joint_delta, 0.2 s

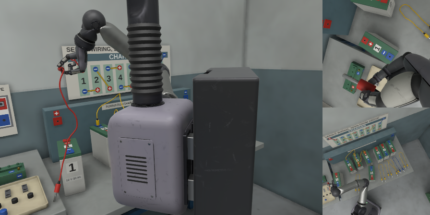R joints 134 67 97 112 -82 -102 -160, 444 -221 471, 91 26 -33, -22 -36 -91, 5, tips 14 25 104, 13 49 105, 5 38 53, -8 36 46. Torso joints 705. Base. Camera -119 422 503, 31 -92 -22, -95 -31 -4

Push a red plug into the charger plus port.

R500500500500500500500495t502510497i501491497m500500500r500500501 B500500500
